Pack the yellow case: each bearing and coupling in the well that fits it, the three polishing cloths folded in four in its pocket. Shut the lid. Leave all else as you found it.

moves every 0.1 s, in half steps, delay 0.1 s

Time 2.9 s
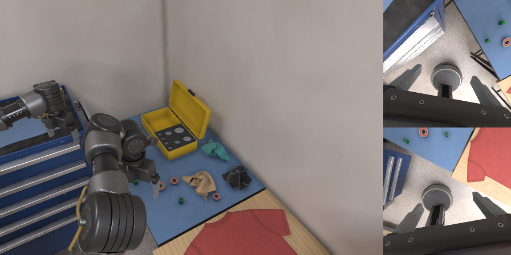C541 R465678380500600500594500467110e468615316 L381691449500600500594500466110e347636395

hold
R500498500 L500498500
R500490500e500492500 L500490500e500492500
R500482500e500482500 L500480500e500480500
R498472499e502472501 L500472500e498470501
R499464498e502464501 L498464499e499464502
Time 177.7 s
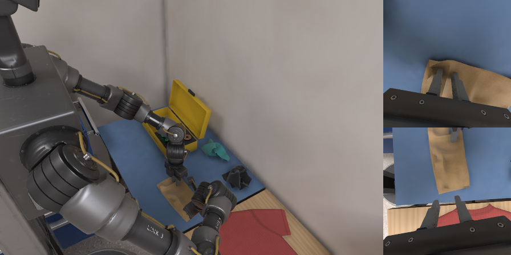C541 R510745407487593535576487564034e509675323 L490768459500600500567500426022e440668478

L500500500500500500508
hold
L500500500500500500507
hold
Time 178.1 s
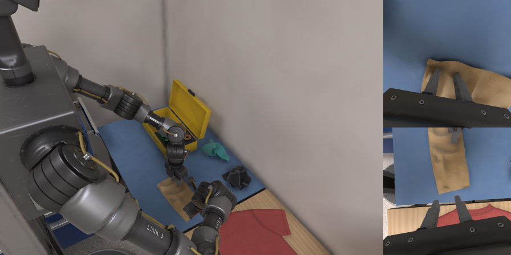C541 R510745407487593535576487564034e509675323 L490768459500600500567500426037e440668478

hold
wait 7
L498482499
L494464500501500498500
L481456503504500495500e475494551
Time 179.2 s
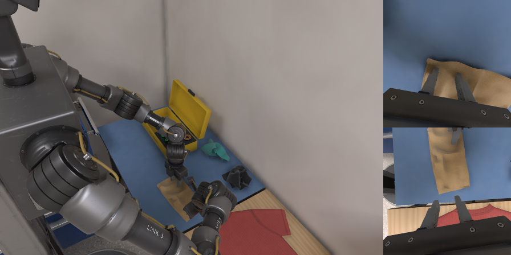C541 R511745407487593535576487564034e509675323 L490767459499600500567500426037e440668479

L463460506509498490503e463500558
L457468505510500488500
L460476503509500490500
L466482503508500492500
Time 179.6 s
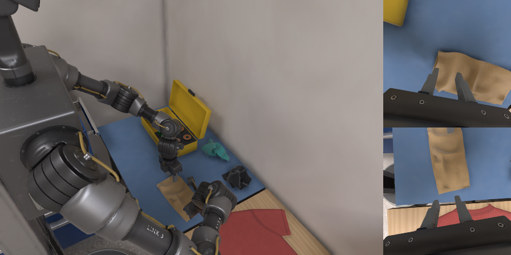C541 R510745407486593535576487564034e509675323 L484759459506600505567500426040e433667490

L475488501506500493500
L485494502
hold
hold
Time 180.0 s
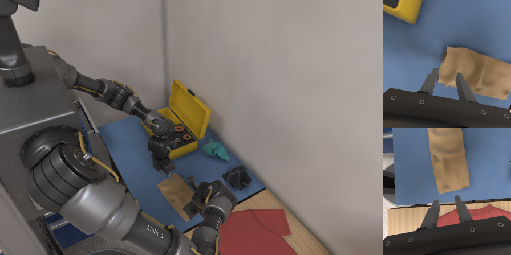C541 R510745407487593535576487564034e509675323 L479756460511599509567500426040e428669494

hold
hold
R504492487503508503500 L502510501497502503500
R507484473504516507500 L503518503494504507497
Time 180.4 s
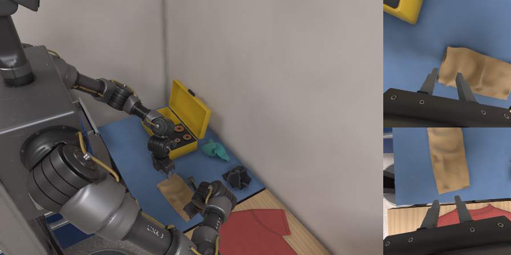C541 R511745407486592536577487562034e509675322 L479756460510599508567500425040e429669494

R511478461506524510500 L505526505493506511500
R511476460509526511500 L507528504490506512500
R512476458509526511500 L507530504491506510500
R511478460509524511500 L503528505493504509500
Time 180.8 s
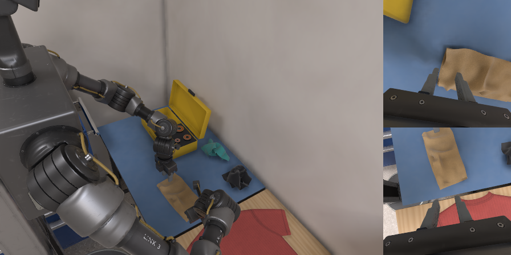C541 R513740399487589543588490547034e507673310 L480762461502600502564500423037e431669491

R509480467511520507500 L501528502496504505500
R509484474511516505500 L499528502
R508486479510512503500 L499522502
R506490485506508502500 L500516500
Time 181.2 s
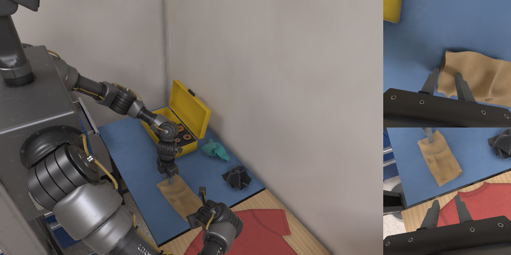C541 R515737393489586551593491535034e504671300 L480768462500600500562501422037e432670488

hold
R501500498502502501500 L500506500
hold
hold
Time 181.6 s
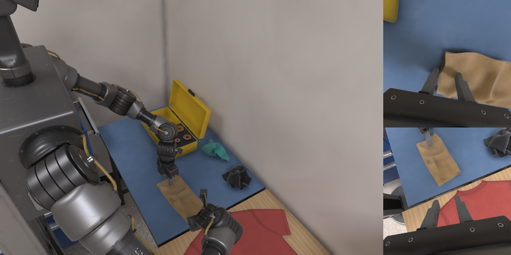C541 R515736392490585552594491533034e504671298 L480768462500600500562500422037e432670488

hold
L500506500500498500495
hold
hold
hold
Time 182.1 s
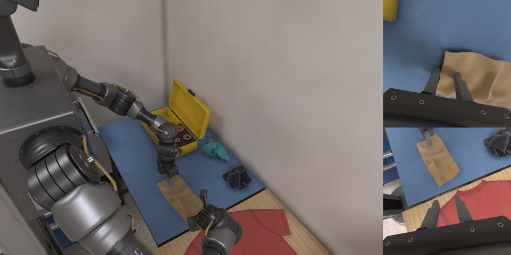C541 R515736392490585552594491533034e503671298 L481768461501600500563499422032e432670488

L497506503501500502495
hold
L497506503
hold
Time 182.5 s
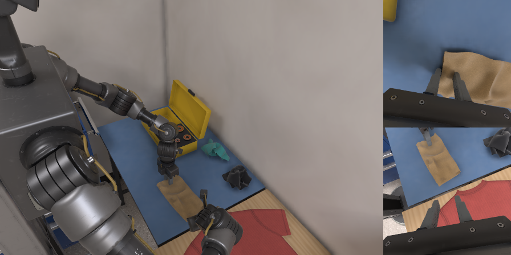C541 R515736392490585552594491533034e503671298 L481768461500600500562500422027e433670487

L497506503500500500494
hold
hold
hold
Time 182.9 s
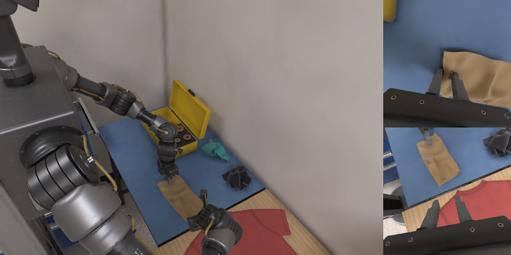C541 R515736392490585552594491533034e503671298 L481768461501600499562499422022e432670488

L497506503501500502494
hold
hold
L495506505502500501500
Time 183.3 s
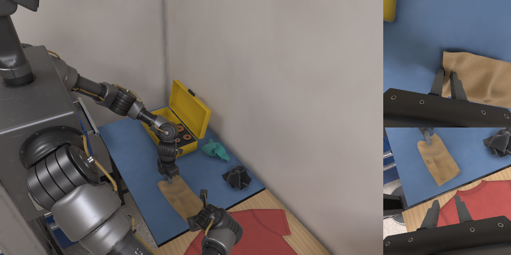C541 R515736392490585552594491533034e503671298 L481768461500600499562499422016e433670487

L495506505502500501494
hold
hold
hold
L495506503501500502496
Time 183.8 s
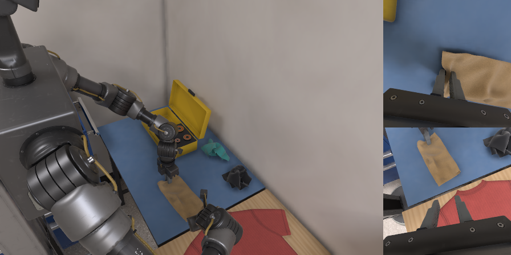C541 R515736392490585552594491533034e503671298 L481768461501600500562499422011e432670488

hold
hold
hold
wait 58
L498490501499500498500
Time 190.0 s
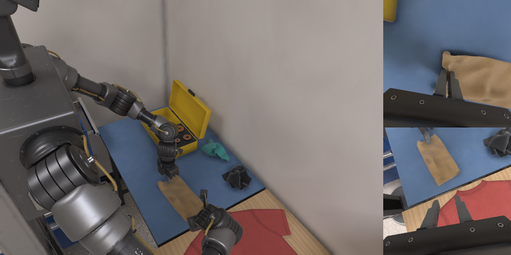C541 R515736392490585552594491533034e503671298 L481768461500600500562500422006e433670487

L501474496497500495500
L507460489496498493495
R500498500 L513454483494498492500e496486524
L517454476494498490500e499486520
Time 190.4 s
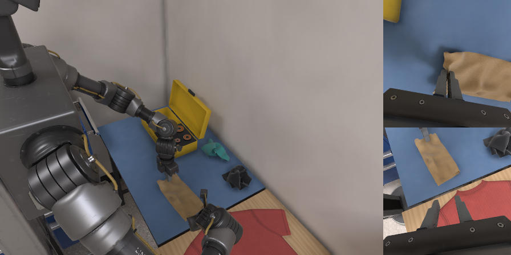C541 R515736392490585552594491533034e503671298 L481763460504600498563496422005e431669491

L523456469493500488500
L524464465493500488500
L529468462493500488500
L530478459492500492500
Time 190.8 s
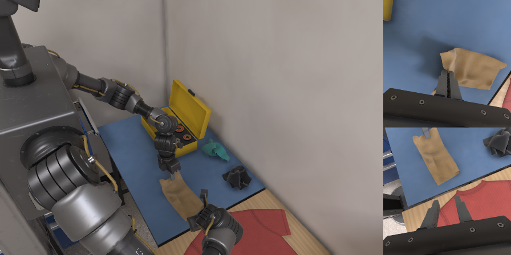C541 R516736392490585552594491533034e504671298 L487753453513599493562486423003e431667494

L531486457491500493500
L531494455493498496500
L531500457493498496500
L527504462
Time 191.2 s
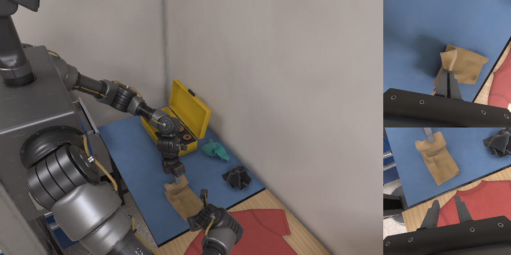C541 R516736392490585552594491533034e504671298 L494752444517598488562480424003e434668488

L523504469495500496500
L517502476
L511500482497500497500
L507500489
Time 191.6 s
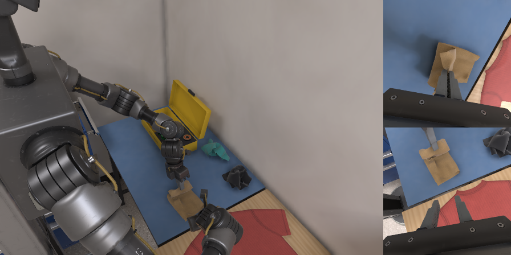C541 R516736392490585552594491533034e504671298 L497752439518597485562477425003e436669485

hold
hold
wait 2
L507508491499498502500
L514516481
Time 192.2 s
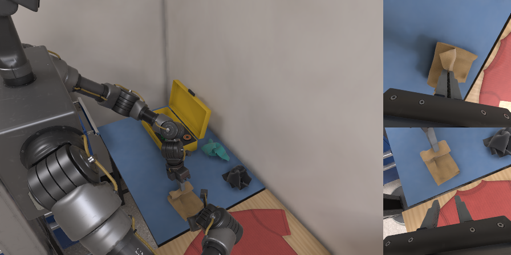C541 R516736392490585552594491533034e504671298 L498752438519597485562476425003e437669483

L520522472e525496461
L523524469501500502500
L525524470
L521526468
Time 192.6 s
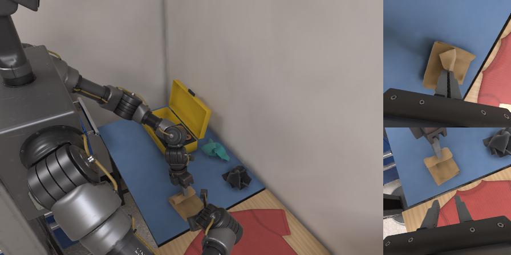C541 R516736392490585552594491533034e504671298 L502756433517597485563477426003e441668476

L521526470499498502500
L521524470
L520520474
L517518476502500501500
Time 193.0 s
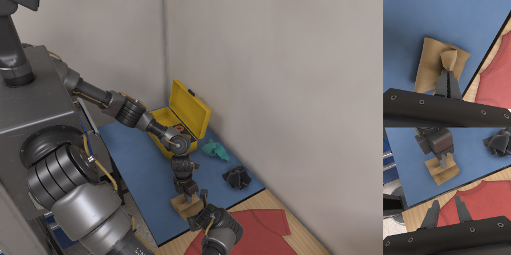C541 R515736392490585552594491533034e504671298 L507762426515598485564478426003e447668462

L515514481
L510512486
L505506495500498500500
hold
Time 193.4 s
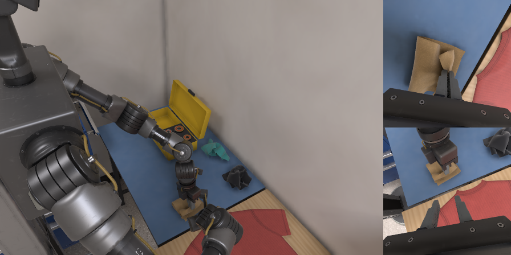C541 R516736392490585552594491533034e504671298 L509765422515598486564479426003e449666454

L500502500
hold
hold
hold
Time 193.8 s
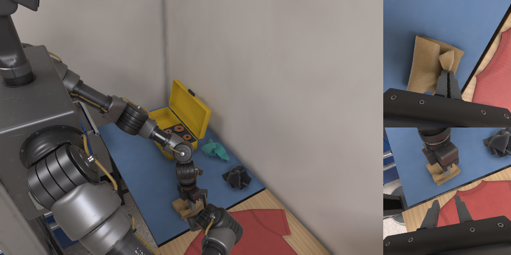C541 R515736392490585552594491533034e504671298 L510765422515598486564479426003e449666454

L498502499500500500517
hold
hold
L499500502
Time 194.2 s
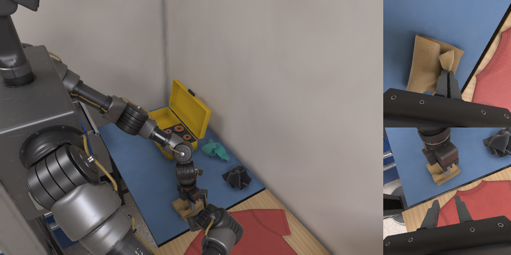C541 R515736392490585552594491533034e504671298 L509765422515598486564479426009e449666454

hold
hold
L500500500500500500515
L500498500
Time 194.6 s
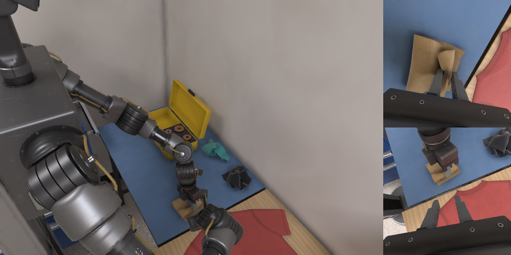C541 R516736392490585552594491533034e504671298 L509765422515598486564479426027e449666454

L500498500500500500506
L500498500
L500486500
L500468500
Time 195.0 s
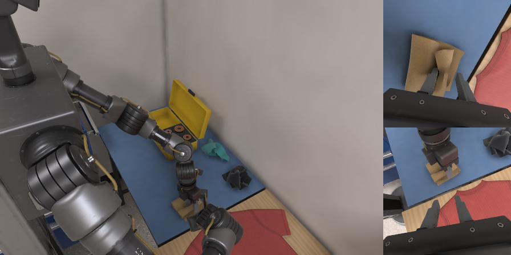C541 R516736392490585552594491533034e504671298 L509765422515598486564479426040e449666454

L496452507502500501500
L489444518504500501500
L479450532508500500500e489494563
L471466546511500497500e484498564
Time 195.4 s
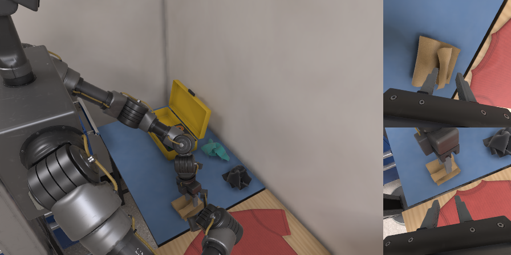C541 R516736392490585552594491533034e504671298 L508755425515598488564481426040e448666462

L465480553513500497500
L468486549513498499500
L472490540513498499500
L479492532
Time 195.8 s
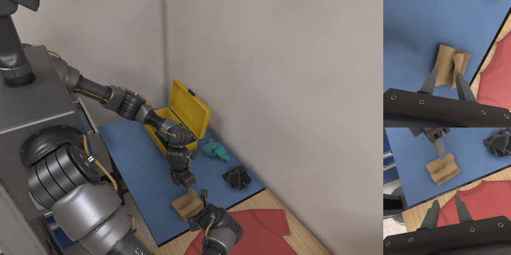C541 R515736392490585552594491533034e504671298 L502750434517598497565486425040e444666474

L486494519506500500500
L493496511
hold
hold
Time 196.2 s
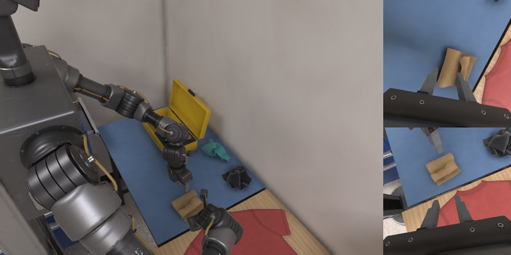C541 R516736392490585552594491533034e504671298 L499749438517598501565489425040e442666478

hold
L493518509500500506503
L485536517500500515505
L480554519499500518500
L483558516500500516500
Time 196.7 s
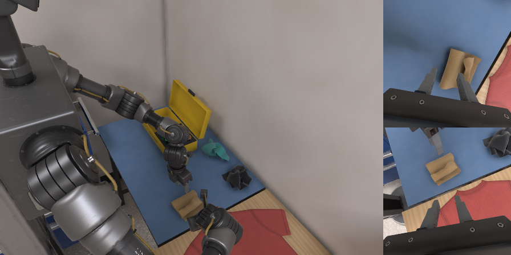C541 R515736392490585552594491533034e504671298 L497754440511599501565493425045e443667475

L489558511
L495548503
L498538499
L500530500
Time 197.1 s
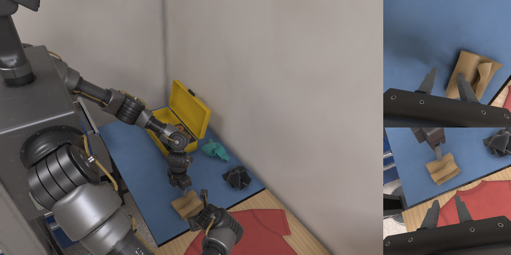C541 R516736392490585552594491533034e504671298 L496764442505600500566497425045e444668470

L499516502
L500506500
hold
hold
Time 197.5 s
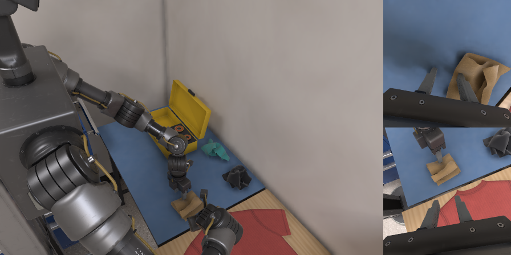C541 R516736392490585552594491533034e504671298 L496768442505600500566497425045e443670468

hold
L500500500
L500486500
L501474498
L507472491
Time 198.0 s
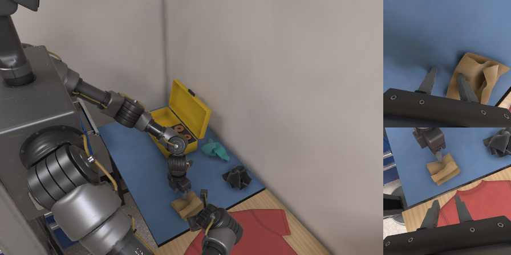C541 R516736392490585552594491533034e504671298 L496767442505600500566497425045e443669468

L513482485
L513502485
L507522491
L501528498
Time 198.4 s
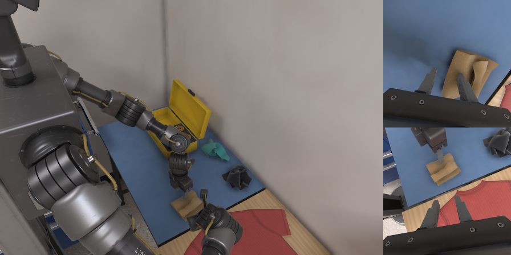C541 R515736392490585552594491533034e504671298 L498765439505600500566497425045e445668466

L499522502
L499512502
hold
hold
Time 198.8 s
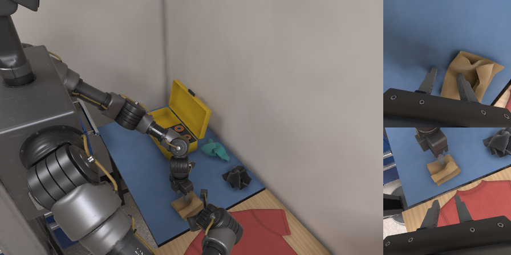C541 R515736392490585552594491533034e504671298 L498768439506600500566496425045e445669464

hold
L498506499501500502494
Le506494493
hold
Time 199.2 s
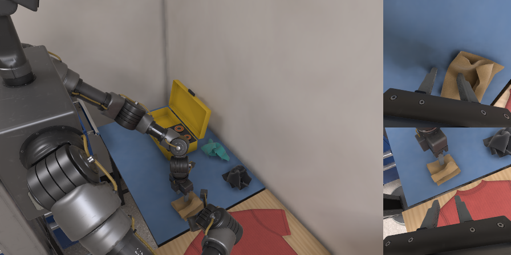C541 R515736392490585552594491533034e504671298 L498768439505600500566496425039e446669463

L497506503
L497506503500500500493
hold
hold
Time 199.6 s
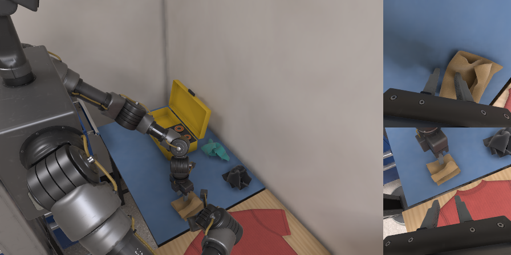C541 R515736392490585552594491533034e504671298 L498768439506600499566496425032e445669464

L495506505501500502493
hold
hold
hold
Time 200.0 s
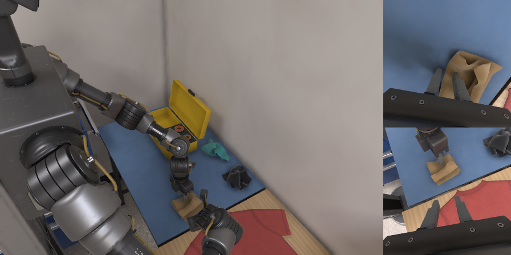C541 R516736392490585552594491533034e504671298 L498768439506600499566495425026e446668464

L495506505504500501493
hold
hold
hold
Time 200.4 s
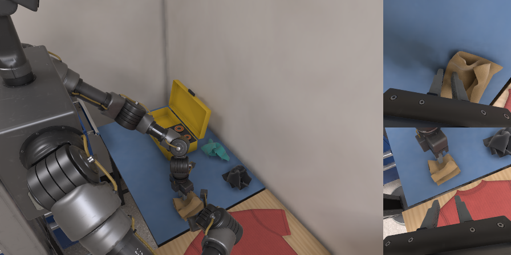C541 R515736392490585552594491533034e504671298 L498768439506600500566496425019e446669464

L495506505501500502494
hold
hold
hold
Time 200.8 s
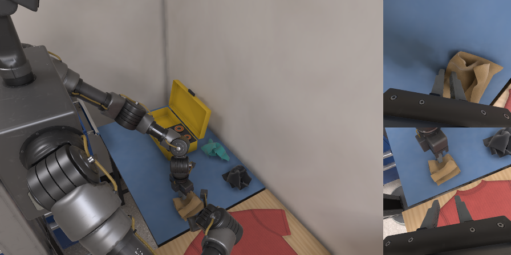C541 R515736392490585552594491533034e504671298 L498768439506600500566496425013e446668463

L495506503500500500495
hold
L495504503501500502500
hold
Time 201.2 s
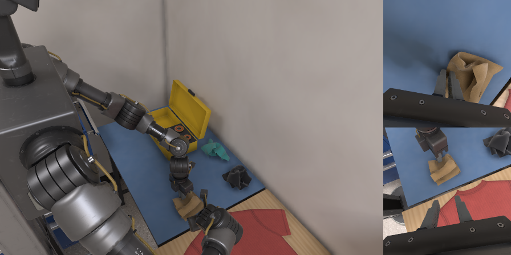C541 R515736392490585552594491533034e504671298 L498768439506600500566496425007e445669464

L497504503501500502493
hold
hold
hold
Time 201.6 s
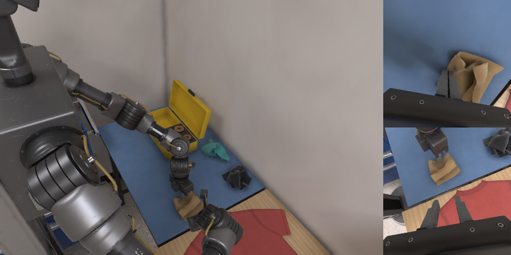C541 R515736392490585552594491533034e504671298 L498768439505600500566497425001e446668463

hold
hold
hold
hold
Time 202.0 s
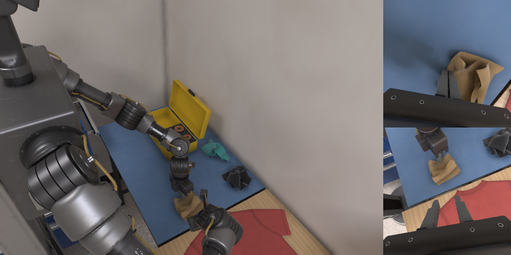C541 R515736392490585552594491533034e504671298 L498768439505600500566497425001e446668463

hold
hold
hold
hold
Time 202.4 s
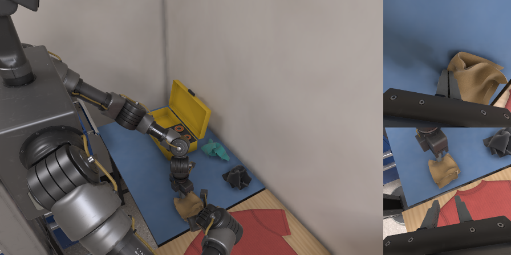C541 R515736392490585552594491533034e504671298 L498768439505600500566497425001e446668463

hold
L498496501
L500486500
L502478499
L503472497
L501474496
